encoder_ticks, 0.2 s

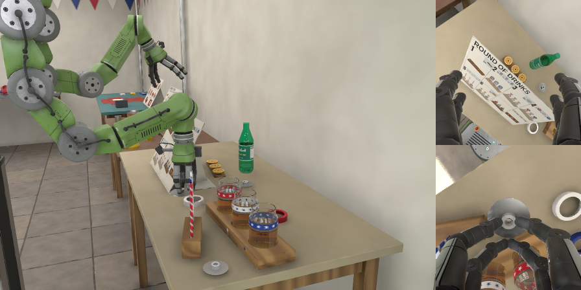R joints -8 2 19 88 128 137 73, 479 -141 118, 1 0 -100, 45 89 1, 15, tips 18 -15 146, 18 17 146, -18 5 146, -18 -7 146. L joints 24 -7 73 74 132 139 -120, 551 382 415, 51 13 -85, 63 -73 26, 126, tips 18 74 147, 18 -74 147, -18 -74 147, -18 74 147. Torso joints 834. Base. Camera 217 -1219 543, 31 92 -25, 94 -33 -1
1956,2065,2262,3050,3504,3610,2876,15,18,-15,146,18,17,146,-18,5,146,-18,-7,146,2320,1972,2873,2895,3550,3631,686,126,18,74,147,18,-74,147,-18,-74,147,-18,74,147,834,0,0,2048

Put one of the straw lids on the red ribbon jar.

1961,2075,2354,3016,3382,3766,2772,1,18,-6,142,18,4,141,-18,-9,139,-18,6,140,2320,1973,2872,2894,3550,3630,687,126,18,74,147,18,-74,147,-18,-74,147,-18,74,147,834,0,0,2048
